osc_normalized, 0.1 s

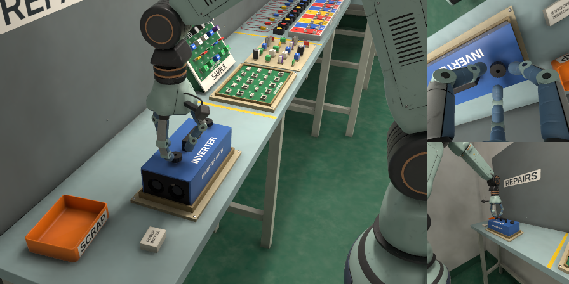R 407 44 118, -1 0 -100, 83 56 0, 37, tips 0 -27 146, 23 13 147, -23 13 146. Base. Camera 48 700 613, 33 -77 -54, -92 -39 0

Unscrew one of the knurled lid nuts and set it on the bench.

[0.000, 0.000, 0.000, 0.001, -0.002, -0.189, 0.47, 0.000, 0.000, 0.000, 0.000, 0.000, 0.000, 0.000, 0.000, 0.000, 0.000, 0.000, 0.000]
